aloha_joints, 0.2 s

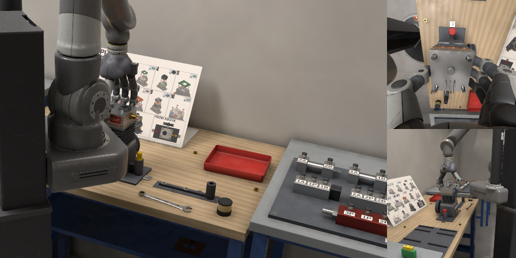R joints -30 -2 24 138 -12 51 -3, 257 266 989, 0 0 -100, 75 66 0, 84, tips 0 -56 176, 30 51 178, 0 51 178, -30 51 178. Torso joints 747. Base. Camera -321 -1184 1596, 47 79 -39, 88 -48 9
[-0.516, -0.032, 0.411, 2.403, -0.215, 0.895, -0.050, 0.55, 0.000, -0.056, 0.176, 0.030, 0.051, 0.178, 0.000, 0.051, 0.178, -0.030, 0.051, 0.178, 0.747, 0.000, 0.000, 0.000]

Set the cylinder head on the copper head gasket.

[-0.516, -0.034, 0.411, 2.403, -0.214, 0.894, -0.050, 0.45, 0.000, -0.024, 0.171, 0.030, 0.033, 0.176, 0.000, 0.033, 0.176, -0.030, 0.033, 0.176, 0.748, 0.000, 0.000, 0.000]
